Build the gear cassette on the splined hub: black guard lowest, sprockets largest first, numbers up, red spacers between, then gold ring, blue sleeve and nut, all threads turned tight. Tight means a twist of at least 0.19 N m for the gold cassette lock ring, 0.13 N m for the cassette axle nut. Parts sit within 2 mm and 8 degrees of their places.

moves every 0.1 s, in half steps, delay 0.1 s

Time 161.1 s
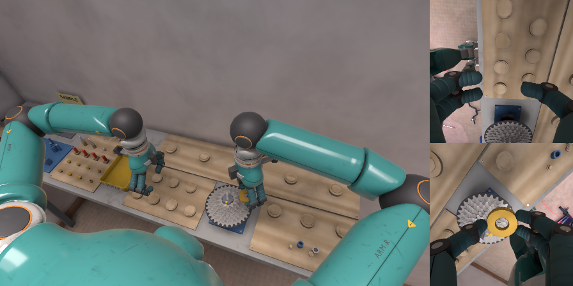C548 R504644337501600498551498414037t500473645i512526646m488526646e570598306 L436649354497600500535501594045t500532630i512470631m488469631e365598368

R445520518503428501500e458516541
R469538509503468501500
R489540504
R496530501
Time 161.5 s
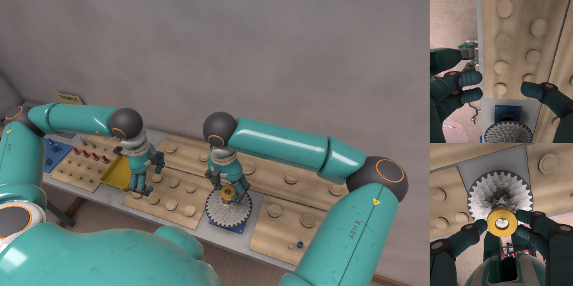C548 R492648341502600499586498450037t500473645i512526646m488526646e561600315 L436649354497600499535502594045t500532630i512470631m488469631e365598368

R500520500
R500508500
hold
hold
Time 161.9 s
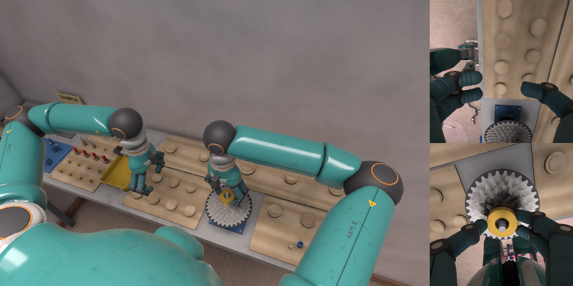C548 R491652341501600500586499450037t500473645i512526646m488526646e561603315 L436649354497600500535501594045t500532630i512470631m488469631e365598368

R500502500
hold
R500504500
R500506500
hold
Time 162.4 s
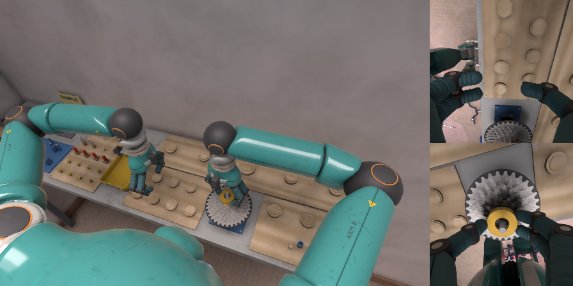C548 R492653341501600500586499449037t500473645i512526646m488526646e561603315 L436649354497600500535501594045t500532630i512470631m488469631e365598368

R500504500500504500500
R501502502498524501500
R501502502498548501500
R503502501498580501500
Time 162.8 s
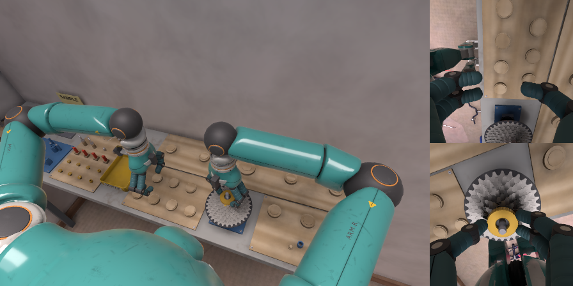C548 R492654341501600499579499439036t500473645i512527647m488527647e561604315 L436649354497600500535501594045t500532630i512470631m488469631e365598368

R503502501498604501500
R503502501498616501500
R503500501498618501500
R502500499496616501500
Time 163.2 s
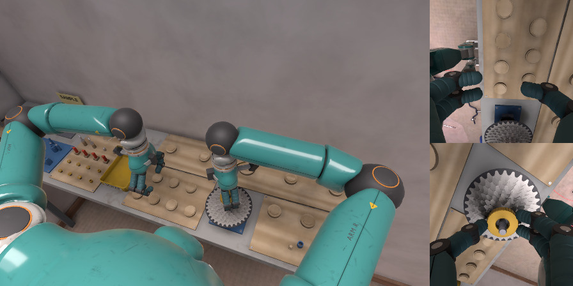C548 R492654341500600499513499401036t500473645i512527647m488527647e561605314 L436649354497600500535501594045t500532630i512470631m488469631e365598368

R502502499496618501500
R502502499496618501500
R502500499498616501500
R501500497498616501500e503494497
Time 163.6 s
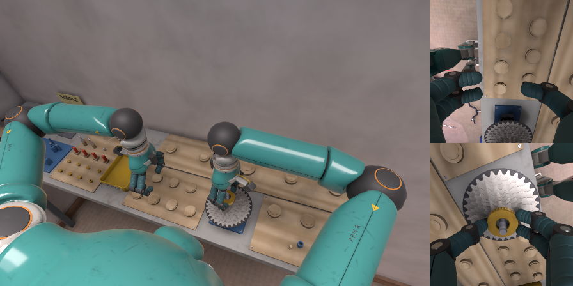C548 R492654341499600499432499427036t500473645i512527647m488527647e562605314 L436649354497600500535501594045t500532630i512470631m488469631e365598368

R501500497496618501500
R499500498496618501500
R499500498496618501500
R499500498498618501500
